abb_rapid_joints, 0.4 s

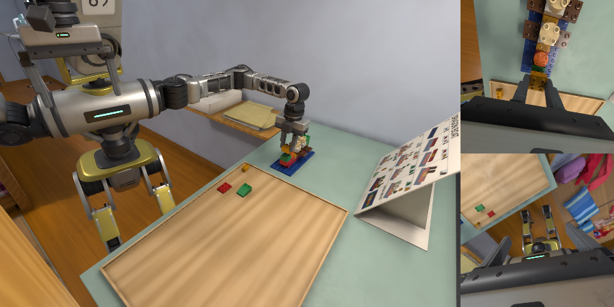R joints 158 20 -106 95 -27 98 -110, 271 -44 409, 0 0 -100, 0 -100 0, 110. L joints 86 99 -83 97 91 -93 -77, 311 547 107, 0 0 -100, 97 26 0, 30. Torso joints 305. Base. Camera 793 -50 563, -69 47 -56, 56 83 1
T_ROB_R: MoveAbsJ [157.6,20.2,-105.6,94.6,-27.2,97.7,-110.3], vmax, fine, tool0;
T_ROB_R: g_MoveTo 110.0;
T_ROB_L: MoveAbsJ [86.0,98.8,-83.4,97.1,91.1,-92.7,-76.8], vmax, fine, tool0;
T_ROB_L: g_MoveTo 30.4;
Set_torso [305.2];
Set_base [0.0,0.0,0.0];

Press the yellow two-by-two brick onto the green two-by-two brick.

T_ROB_L: MoveAbsJ [84.3,99.1,-85.3,96.9,90.9,-89.1,-77.7], vmax, fine, tool0;
T_ROB_L: g_MoveTo 1.3;
Set_base [-0.2,0.0,0.0];
